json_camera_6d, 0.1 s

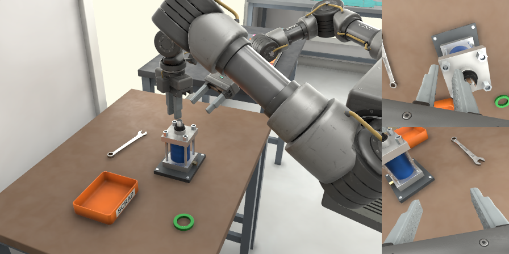R 36 -73 1179, -69 70 -17, -60 -42 68, 70. L -46 -41 1019, 0 85 52, 61 41 -67, 21. Base. Camera 658, 0 -85 -53
{"right": {"position": [0.036, -0.073, 1.179], "rotation": [-0.404, -0.575, -0.711, -0.599, -0.421, 0.681], "gripper": 0.070}, "left": {"position": [-0.046, -0.041, 1.019], "rotation": [0.790, -0.321, 0.522, 0.613, 0.412, -0.674], "gripper": 0.021}, "base": [0.000, 0.000, 0.000]}

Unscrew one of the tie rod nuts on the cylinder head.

{"right": {"position": [0.036, -0.073, 1.179], "rotation": [-0.404, -0.575, -0.711, -0.599, -0.422, 0.681], "gripper": 0.070}, "left": {"position": [-0.047, -0.032, 1.023], "rotation": [0.790, -0.321, 0.522, 0.613, 0.412, -0.675], "gripper": 0.021}, "base": [0.000, 0.000, 0.000]}
